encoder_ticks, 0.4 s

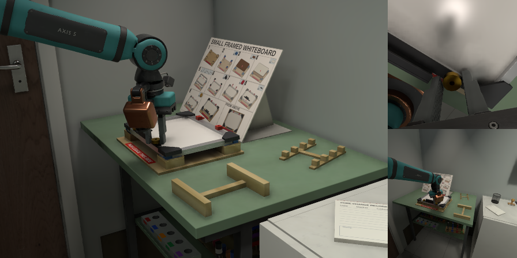R joints 14 -5 115 0 68 125, 581 -124 864, 2 0 -100, 66 -76 1, 27. Base. Camera 58 -1116 1258, 52 80 -32, 83 -56 -5
2202,1996,3354,2052,2826,3474,27,0,0,2048

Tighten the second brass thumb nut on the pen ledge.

2201,1995,3354,2049,2827,2817,27,0,0,2048
